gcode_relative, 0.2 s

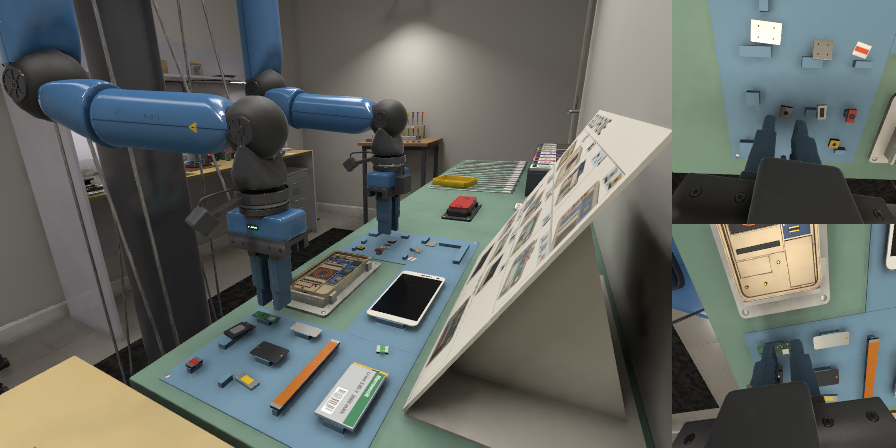R 360 -152 40, 0 0 -100, 100 0 0, 17. L 382 206 35, 0 0 -100, -15 -99 0, 20. Base. Camera 666 -489 282, -49 82 -30, 86 50 -4

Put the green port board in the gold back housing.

T1 G91 G1 X0.0 Y-0.1 Z-12.9
